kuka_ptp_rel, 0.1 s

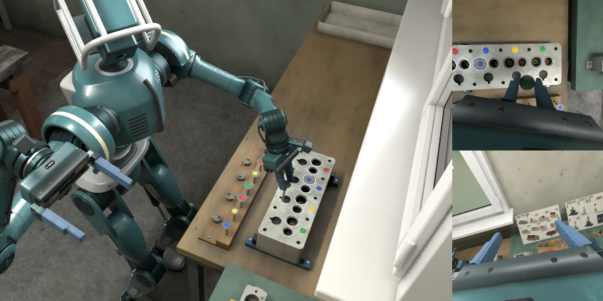R joints 15 80 58 121 -98 92 25, 344 -451 588, 96 -5 -27, -6 -100 -2, 110. L joints 66 17 -56 92 -129 101 43, 543 50 217, 33 -9 -94, -26 -97 0, 30. Torso joints 429. Base. Camera 688 -745 1142, -28 64 -71, 91 42 2

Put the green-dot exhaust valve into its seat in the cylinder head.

L: PTP_REL {A1 1.58, A2 -3.91, A3 -0.97, A4 -5.96, A5 -0.73, A6 -1.79, A7 -0.85}
L: GRIP(23.8)
